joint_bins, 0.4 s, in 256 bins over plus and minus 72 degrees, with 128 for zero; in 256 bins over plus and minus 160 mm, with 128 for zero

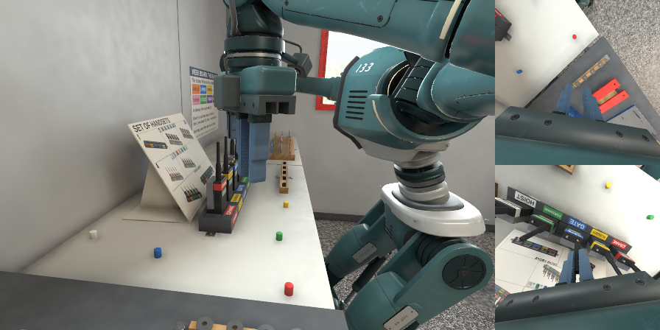R joints 97 31 -86 99 -83 97 -150, 452 -100 219, 0 0 -100, -62 79 0, 7. L joints 115 88 -95 120 101 -107 68, 329 395 252, 0 0 -100, -57 82 0, 22. Torso joints 341. Base. Camera 288 727 346, 13 -96 -26, -99 -14 2

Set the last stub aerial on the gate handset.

125 128 127 129 125 125 128 0 128 128 128 128 128 128 128 50 128 128 128 128
